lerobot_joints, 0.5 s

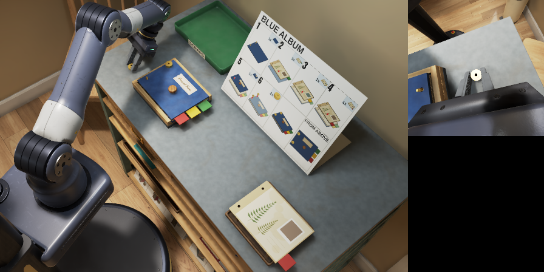R joints -7 68 49 17 93 -154, 552 124 22, -52 23 -82, 39 92 0, 24. Torso joints 518. Base. Camera -197 -645 1196, 45 29 -84, 52 -85 -1
{"j1.pos": -6.8, "j2.pos": 68.0, "j3.pos": 49.4, "j4.pos": 16.7, "j5.pos": 93.2, "j6.pos": -153.9, "grip.pos": 22, "t1.pos": 518.3, "forward.pos": 0.0, "left.pos": 0.0, "turn_left.pos": 0.0}

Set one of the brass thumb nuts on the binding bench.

{"j1.pos": -13.1, "j2.pos": 52.2, "j3.pos": 72.9, "j4.pos": 4.8, "j5.pos": 60.6, "j6.pos": -146.5, "grip.pos": 12, "t1.pos": 518.3, "forward.pos": -0.1, "left.pos": 0.0, "turn_left.pos": 0.0}
